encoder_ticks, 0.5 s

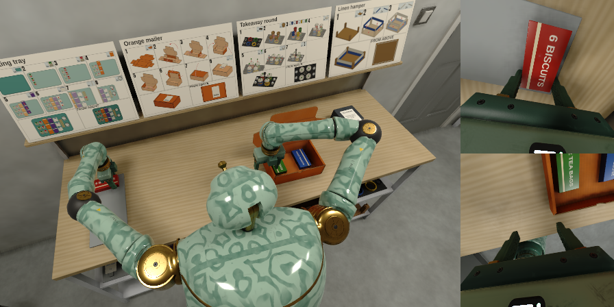R joints 137 46 -112 125 138 -95 102, 429 -183 163, 0 0 -100, 0 -100 0, 75. L joints 111 46 -119 51 135 -88 120, 624 474 24, 0 0 -100, 100 6 -1, 57. Torso joints 199. Base. Camera -96 98 1007, 59 -15 -79, -25 -97 -1
3608,2573,776,3472,3616,963,3204,75,3308,2577,690,2628,3589,1051,3410,57,199,0,0,2048

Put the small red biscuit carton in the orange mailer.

3608,2573,776,3471,3616,964,3204,75,3425,2632,699,2781,3593,946,3466,48,200,0,0,2048
